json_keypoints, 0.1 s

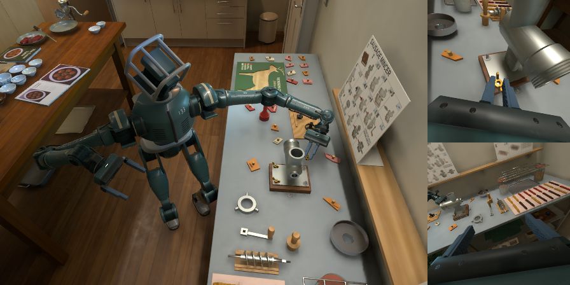R 432 -240 339, 66 64 -40, 70 -72 0, 110. L 483 545 101, 38 -70 -60, -89 -46 -3, 16. Base. Camera 1069 -193 1118, -63 27 -73, 44 90 -5
{"right": {"points": [353.1, -316.2, 387.6, 386.5, -193.0, 339.4, 477.1, -286.1, 339.1]}, "left": {"points": [437.2, 628.9, 173.2, 467.3, 536.4, 100.6, 499.2, 552.9, 101.8]}, "base": [0.0, 0.0, 0.000]}

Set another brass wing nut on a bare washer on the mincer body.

{"left": {"points": [441.5, 627.5, 166.8, 472.6, 535.2, 95.2, 498.9, 548.7, 95.2]}, "base": [-0.1, 0.1, 0.000]}
